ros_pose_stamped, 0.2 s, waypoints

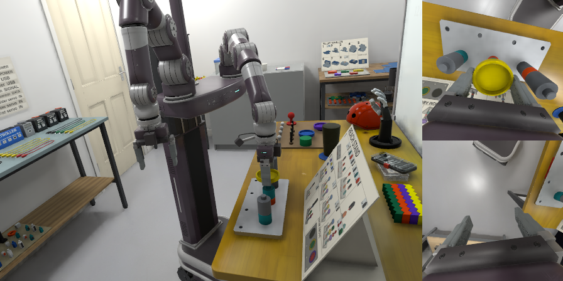R 174 -445 982, 0 -1 -100, 78 62 0, 94. L 424 -200 866, 0 -1 -100, -34 94 -1, 78. Base. Camera 850 -964 1364, -61 70 -37, 79 60 -13
right_pose: {position: {x: 0.1740, y: -0.4448, z: 0.9816}, orientation: {x: 0.435, y: 0.901, z: -0.003, w: 0.002}}
right_gripper: {position: 0.0940}
left_pose: {position: {x: 0.4244, y: -0.1996, z: 0.8657}, orientation: {x: -0.171, y: 0.985, z: -0.003, w: 0.000}}
left_gripper: {position: 0.0785}
base: {forward: 0.0000, left: 0.0000, turn_left: 0.000}

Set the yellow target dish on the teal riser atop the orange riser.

right_pose: {position: {x: 0.1739, y: -0.4448, z: 0.9816}, orientation: {x: 0.435, y: 0.901, z: -0.003, w: 0.002}}
left_pose: {position: {x: 0.4238, y: -0.1984, z: 0.8660}, orientation: {x: -0.171, y: 0.985, z: -0.003, w: 0.000}}
left_gripper: {position: 0.0686}
base: {forward: 0.0001, left: -0.0001, turn_left: 0.000}
